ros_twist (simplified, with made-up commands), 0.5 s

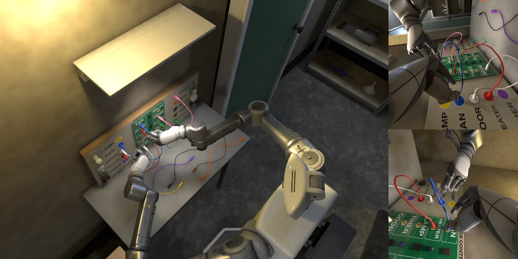R 731 72 294, 88 9 -46, -1 98 18, 9, tips 16 32 134, 16 69 135, 7 46 79, -11 43 71. L 733 199 242, 88 -8 -46, -1 98 -18, 10, tips 16 -32 134, 16 -69 136, 7 -48 79, -11 -43 71. Base. Camera 113 529 1492, 35 -43 -83, -72 -69 6

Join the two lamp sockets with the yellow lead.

right_twist: {linear: {x: -0.126, y: -0.016, z: 0.007}, angular: {x: 0.48, y: 0.01, z: -0.10}}
right_gripper: {position: 0.009}
right_thumb: {thumb_x: 0.000, thumb_y: 0.000, thumb_z: 0.000}
right_index: {index_x: 0.000, index_y: 0.000, index_z: 0.000}
right_middle: {middle_x: 0.000, middle_y: 0.002, middle_z: 0.002}
right_ring: {ring_x: 0.000, ring_y: 0.000, ring_z: 0.000}
left_twist: {linear: {x: -0.138, y: 0.034, z: 0.010}, angular: {x: -0.50, y: 0.01, z: 0.13}}
left_gripper: {position: 0.009}
left_thumb: {thumb_x: 0.000, thumb_y: 0.000, thumb_z: 0.000}
left_index: {index_x: 0.000, index_y: 0.000, index_z: 0.000}
left_middle: {middle_x: 0.000, middle_y: 0.000, middle_z: 0.000}
left_ring: {ring_x: 0.000, ring_y: 0.000, ring_z: 0.000}
cmd_vel: {linear: {x: -0.001, y: 0.000}, angular: {z: 0.000}}
